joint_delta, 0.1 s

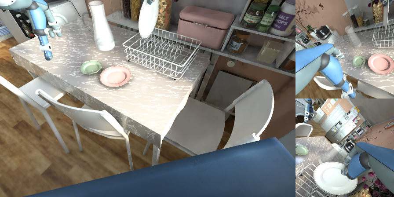R joints 107 29 68 49 -37 -36 -56, 1007 -224 356, 42 13 -90, 55 75 37, 0, tips 27 61 197, 36 84 200, 7 85 198, -22 84 193. L joints 150 -5 -3 102 22 -12 -17, 761 246 293, 0 0 -100, -100 0 0, 154, tips 26 17 196, 37 -167 198, 7 -168 200, -22 -169 194. Torso joints 232. Camera 100 -19 621, 63 -14 -76, -22 -98 0

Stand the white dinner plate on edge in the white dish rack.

R496498496497494532508500t504527490i499484493m500496498r499499500 L501501500500500499500500
